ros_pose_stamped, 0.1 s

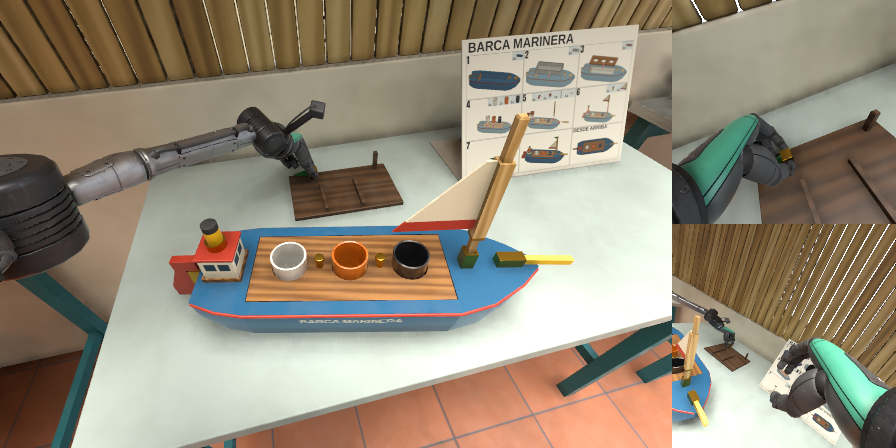R 519 -402 343, 20 51 -84, 70 52 48, 35, tips 15 22 124, 24 72 125, 6 72 126, -10 40 66, -22 39 59. L 737 165 31, 14 -38 -92, -94 -34 0, 5, tips 15 -33 124, 15 -63 125, 6 -43 74, -10 -40 66, -22 -39 60. Base. Head 9 37. Camera 153 13 469, 69 12 -72, 15 -99 -2
right_pose: {position: {x: 0.5190, y: -0.4017, z: 0.3428}, orientation: {x: -0.397, y: -0.873, z: -0.283, w: 0.016}}
right_gripper: {position: 0.0349}
right_thumb: {thumb_x: 0.0148, thumb_y: 0.0219, thumb_z: 0.1243}
right_index: {index_x: 0.0237, index_y: 0.0717, index_z: 0.1253}
right_middle: {middle_x: 0.0061, middle_y: 0.0720, middle_z: 0.1258}
right_ring: {ring_x: -0.0100, ring_y: 0.0402, ring_z: 0.0663}
right_little: {little_x: -0.0215, little_y: 0.0387, little_z: 0.0591}
left_pose: {position: {x: 0.7375, y: 0.1653, z: 0.0310}, orientation: {x: 0.802, y: -0.561, z: 0.169, w: 0.117}}
left_gripper: {position: 0.0054}
left_thumb: {thumb_x: 0.0153, thumb_y: -0.0328, thumb_z: 0.1245}
left_index: {index_x: 0.0153, index_y: -0.0632, index_z: 0.1254}
left_middle: {middle_x: 0.0061, middle_y: -0.0432, middle_z: 0.0744}
left_ring: {ring_x: -0.0099, ring_y: -0.0404, ring_z: 0.0662}
left_little: {little_x: -0.0215, little_y: -0.0389, little_z: 0.0599}
base: {forward: 0.0000, left: 0.0000, turn_left: 0.000}
head: {pan: 0.149, tilt: 0.648}

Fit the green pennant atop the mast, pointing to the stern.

right_gripper: {position: 0.0353}
right_thumb: {thumb_x: 0.0149, thumb_y: 0.0212, thumb_z: 0.1243}
right_index: {index_x: 0.0237, index_y: 0.0716, index_z: 0.1253}
right_ring: {ring_x: -0.0100, ring_y: 0.0400, ring_z: 0.0655}
right_little: {little_x: -0.0212, little_y: 0.0386, little_z: 0.0589}
left_pose: {position: {x: 0.7375, y: 0.1654, z: 0.0310}, orientation: {x: 0.802, y: -0.561, z: 0.169, w: 0.117}}
left_gripper: {position: 0.0008}
left_thumb: {thumb_x: 0.0153, thumb_y: -0.0363, thumb_z: 0.1235}
left_index: {index_x: 0.0158, index_y: -0.0583, index_z: 0.1244}
left_middle: {middle_x: 0.0058, middle_y: -0.0434, middle_z: 0.0741}
left_ring: {ring_x: -0.0099, ring_y: -0.0404, ring_z: 0.0665}
left_little: {little_x: -0.0213, little_y: -0.0387, little_z: 0.0602}
base: {forward: 0.0001, left: -0.0001, turn_left: 0.000}
head: {pan: 0.147, tilt: 0.647}
